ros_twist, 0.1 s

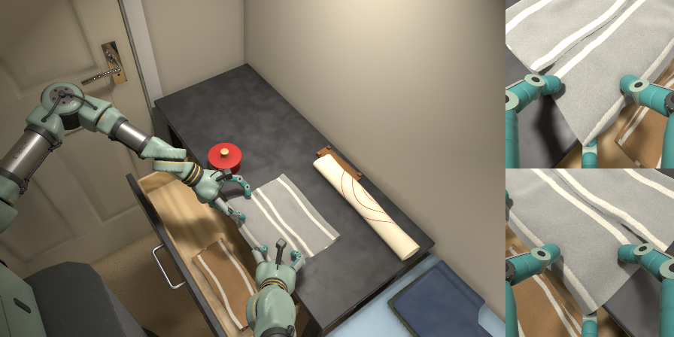R 612 -78 845, 51 54 -67, 39 -84 -38, 69, tips 0 -43 146, 36 21 146, -37 22 147. L 613 111 843, 52 -52 -68, -37 -85 36, 70, tips 0 44 147, 37 -21 146, -37 -22 146. Base. Camera 336 -356 1732, 34 50 -80, 84 -55 2

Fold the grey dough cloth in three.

right_twist: {linear: {x: -0.012, y: -0.007, z: 0.006}, angular: {x: 0.00, y: 0.00, z: 0.00}}
right_gripper: {position: 0.053}
right_thumb: {thumb_x: 0.000, thumb_y: 0.054, thumb_z: 0.000}
right_index: {index_x: -0.070, index_y: -0.042, index_z: -0.013}
right_middle: {middle_x: 0.069, middle_y: -0.038, middle_z: -0.009}
left_twist: {linear: {x: -0.008, y: 0.005, z: -0.004}, angular: {x: 0.00, y: 0.00, z: 0.00}}
left_gripper: {position: 0.060}
left_thumb: {thumb_x: 0.000, thumb_y: -0.054, thumb_z: -0.011}
left_index: {index_x: -0.077, index_y: 0.039, index_z: -0.013}
left_middle: {middle_x: 0.076, middle_y: 0.044, middle_z: -0.011}
cmd_vel: {linear: {x: 0.000, y: 0.000}, angular: {z: 0.00}}
